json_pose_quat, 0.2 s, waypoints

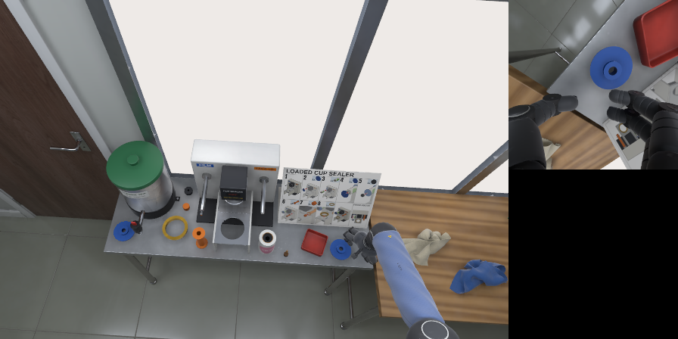R 793 -742 62, 18 -2 -98, 75 65 13, 46, tips 0 -35 158, 15 33 160, -15 33 160. Base. Camera 289 -282 1550, 50 1 -86, 6 -100 3
{"arm": {"position": [0.793, -0.742, 0.062], "rotation": [0.088, 0.415, 0.905, 0.030], "gripper": 0.046, "thumb": [0.000, -0.035, 0.158], "index": [0.015, 0.033, 0.160], "middle": [-0.015, 0.033, 0.160]}, "base": [0.000, 0.000, 0.000]}

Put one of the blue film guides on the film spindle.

{"arm": {"position": [0.794, -0.734, 0.061], "rotation": [0.109, 0.485, 0.866, 0.048]}, "base": [0.000, 0.000, -0.001]}
